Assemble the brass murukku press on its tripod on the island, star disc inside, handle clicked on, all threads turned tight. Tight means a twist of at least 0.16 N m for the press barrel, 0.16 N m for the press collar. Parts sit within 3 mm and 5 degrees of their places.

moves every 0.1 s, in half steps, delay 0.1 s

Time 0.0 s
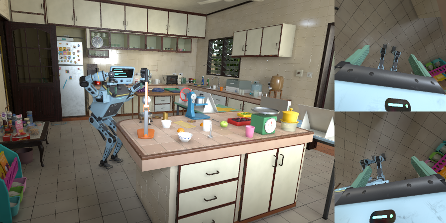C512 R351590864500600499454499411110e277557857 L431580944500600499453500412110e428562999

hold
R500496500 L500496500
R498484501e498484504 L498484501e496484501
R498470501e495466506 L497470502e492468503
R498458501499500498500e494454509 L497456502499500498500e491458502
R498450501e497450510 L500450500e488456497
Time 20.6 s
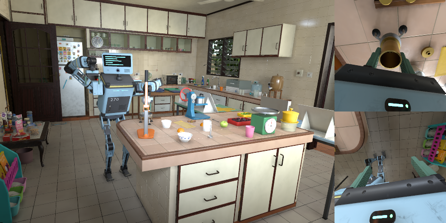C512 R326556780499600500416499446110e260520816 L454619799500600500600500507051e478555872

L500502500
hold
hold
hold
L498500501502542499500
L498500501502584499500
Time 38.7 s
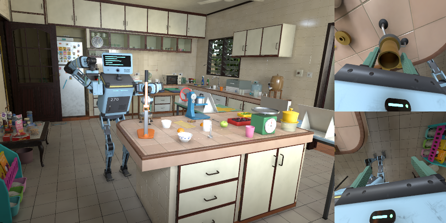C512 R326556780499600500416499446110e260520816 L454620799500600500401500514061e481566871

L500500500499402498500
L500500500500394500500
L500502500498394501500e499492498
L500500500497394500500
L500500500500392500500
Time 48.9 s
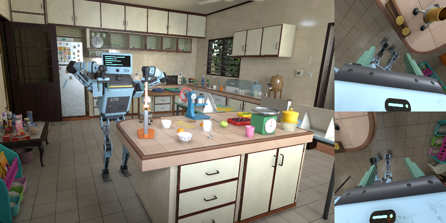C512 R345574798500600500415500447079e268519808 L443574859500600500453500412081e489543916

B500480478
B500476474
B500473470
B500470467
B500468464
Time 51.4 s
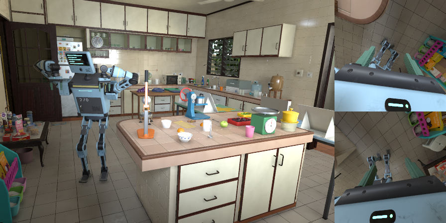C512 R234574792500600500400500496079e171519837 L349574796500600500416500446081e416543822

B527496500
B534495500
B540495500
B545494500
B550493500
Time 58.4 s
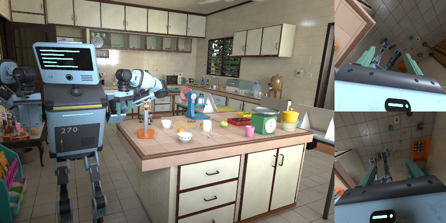C512 R344574502500600500413500451079e267519516 L444574557500600500449500414081e493543611

B562501516
B565502517
B568502518
B569502518
B571502518
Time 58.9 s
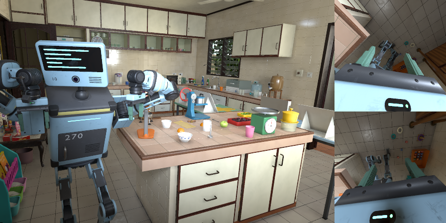C512 R369574471500600500416500446079e291519480 L466574533500600500455500411081e511543590

B573502518
B574502519
B575502519
B575502519
B574502519
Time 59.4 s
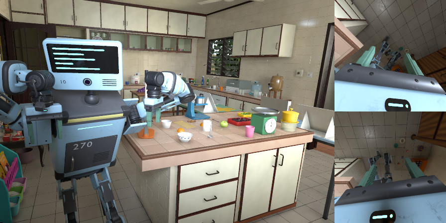C512 R396574441500600500419500441079e314519449 L489574509500600500460500408081e528543571

B573502519
B573502519
B571502519
B569501518
B567501517
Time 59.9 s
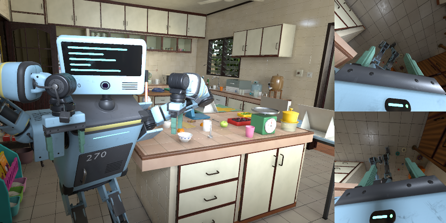C512 R431574408500600500424500435079e352519406 L518574483500600500468500405081e554543546

B565502516
B561502516
B558501515
B554501514
B550501513
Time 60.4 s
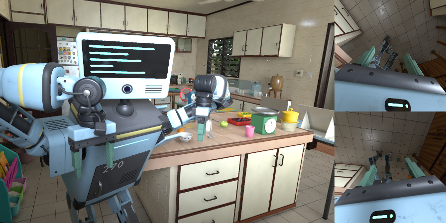C512 R456574387500600500428500431079e376519383 L540574466500600500473500404081e571543533

B546501512
B541501510
B536501509
B531500508
B526500507
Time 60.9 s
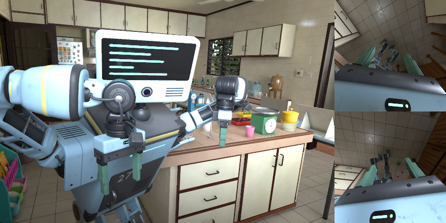C512 R478574371500600500431500428079e400519361 L558574454500600501477501403081e588543520

B521500505
B515500504
B509500503
hold
hold
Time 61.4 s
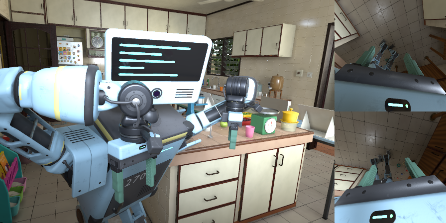C512 R484574366500600501432500427079e407519355 L563574450500600501478501402081e592543517

hold
hold
hold
hold
B501502504
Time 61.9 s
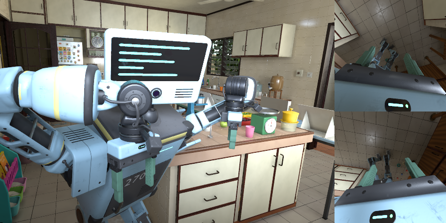C512 R484574366500600500432500427079e407519355 L563574450500600500478501402081e592543517

B504505511
B508509520
B512513529
B515517537
B518521544
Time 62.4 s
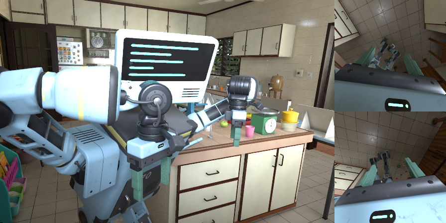C512 R499574369500600501438500421079e423519352 L571574459500600501487501401081e595543528

B520524551
B522527558
B525530565
B527532570
B528535574
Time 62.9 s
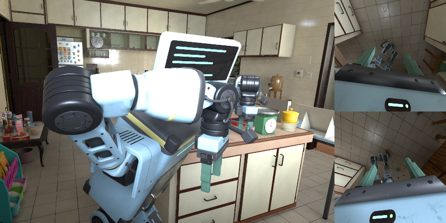C512 R540574384500600500458500409079e470519349 L589574488500600500509500400081e597543560

B529537577
B530538580
B530539582
B531539583
B531539583
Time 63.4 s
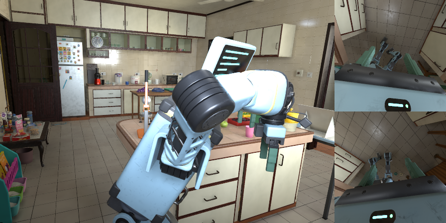C512 R586574416500600500487500401079e530519363 L603574530500600500539500408081e588543602

B531539582
B530538580
B529536577
B527534573
B526532568
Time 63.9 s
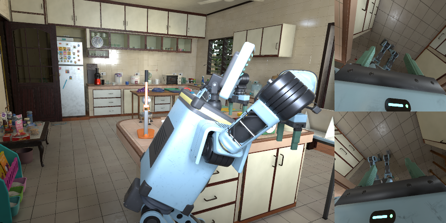C512 R621574461499600500516500401079e582519393 L603574574500600500564500423081e568543638

B524529563
B522527557
B520524551
B517520543
B514516536
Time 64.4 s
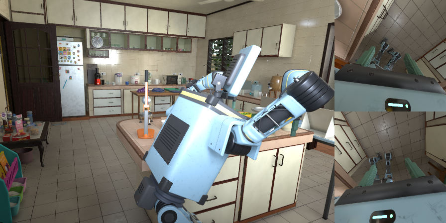C512 R635574494500600500535500406079e608519417 L596574602500600500577500437081e551543657

B510512527
B507508519
B504504510
hold
hold
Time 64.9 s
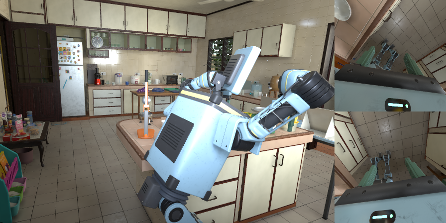C512 R639574508500600500542500409079e620519432 L592574613500600500582500443081e541543665

hold
hold
hold
hold
hold
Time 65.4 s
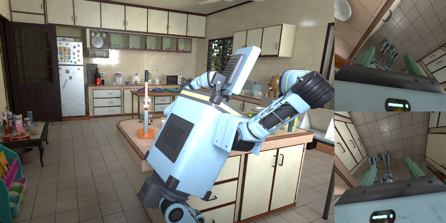C512 R639574507500600500542500409079e620519432 L592574612500600500582500443081e541543665

L500506517500494500497
L502516536500486500494
L502526560500478500500
L504532579500474500496
L503536589500470500500
L506538592500466500496e453536514
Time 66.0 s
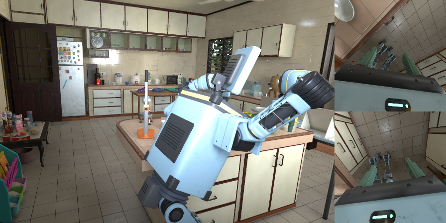C512 R639574507500600500542500409079e620519432 L592579624499600500589500455071e535550668

L506540592502466499500
L504538594502466499495
L504540594502466499500
L505540595500468500497
L505538595500468500500
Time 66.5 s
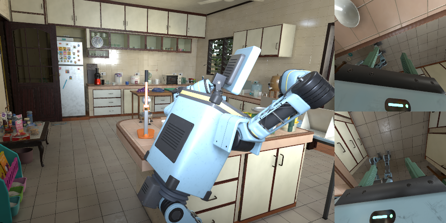C512 R639574507500600500542500409079e620519432 L593591652500600500599500489059e523562672

L505538595503466500495
L506540592503466500500
L506540592502466499496e493506500
L506538592502466499500e498508501
L506538592502468499497e506506501
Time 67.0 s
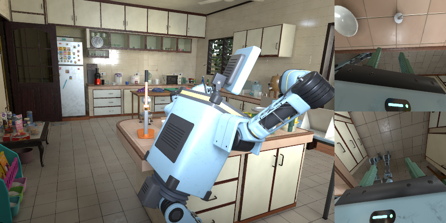C512 R639574507500600500542500409079e620519432 L595601677500600499598501520050e521566672

L507544587502470499500
L506544580502472499500
L505548551502482499500
L504548522502492499500
L501530504
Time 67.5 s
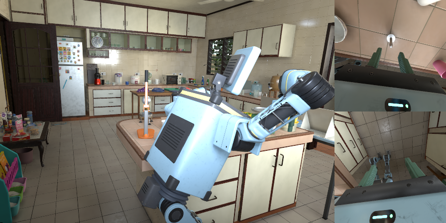C512 R639574508500600500542500409079e620519432 L596614696500600499591500542047e523569673

L502512499
L502502499
hold
hold
L502516496500500500492
L504532492
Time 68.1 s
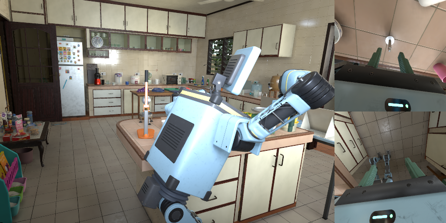C512 R639574507500600500542500409079e620519432 L596617696500600500591500542047e523569673

L502546493500500500492
L500550497
L500548500500500500492
L500538500
L500522500
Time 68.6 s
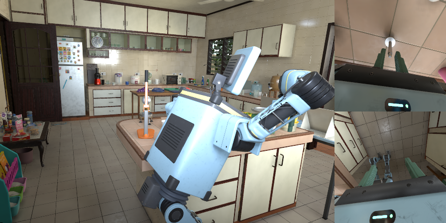C512 R639574507500600500542500409079e620519432 L596629695500600500591500542025e523573673

hold
hold
L502500499500500500492
hold
L500500500500500500492
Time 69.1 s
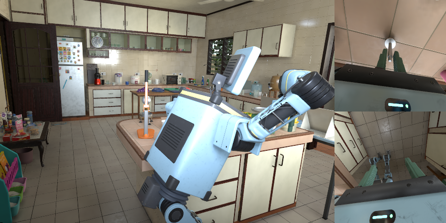C512 R639574507500600500542500409079e620519432 L596631695500600500591500542017e523573673

hold
L500500500500500500495
hold
hold
hold
L500478500
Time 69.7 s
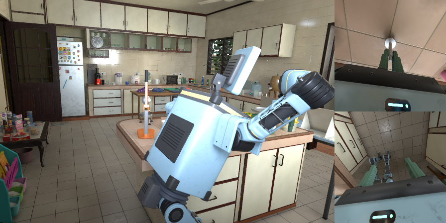C512 R639574507500600500542500409079e620519432 L596631695500600500591500542011e523573673

L499454496
L499432476502496499500
L497422452500490500500
L497426428500486500500e488480497
L495440409500484500500e488480497
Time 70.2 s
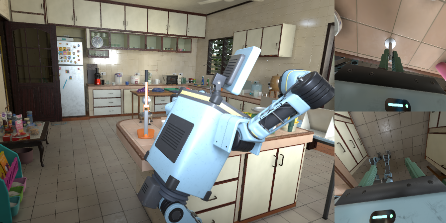C512 R639574507500600500542500409079e620519432 L596614686500600500588500548011e521569673

L495446402500482500500
L494446400498482501500
L494446400498482501500
L495446402498482501500
L495446402500482500500
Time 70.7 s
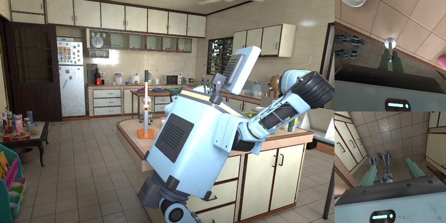C512 R639574507500600500542500409079e620519432 L594601662500600501580500560011e520566672

L495444399500482500500e525460494
L495446399498482501500
L495444399497482500500
L497446401499482498500
L497446401500482500500
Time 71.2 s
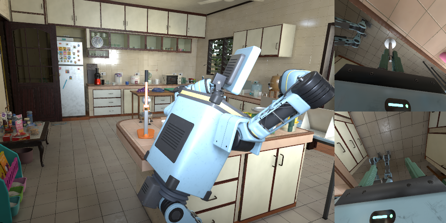C512 R639574507500600500542500409079e620519432 L593587636500600501569499573011e528556671

L496448404498482501500e542440476
L496452414498484501500e542450476
L496464434500488500500e540470483
L498478457500492500500e531482488
L500488480e514492495
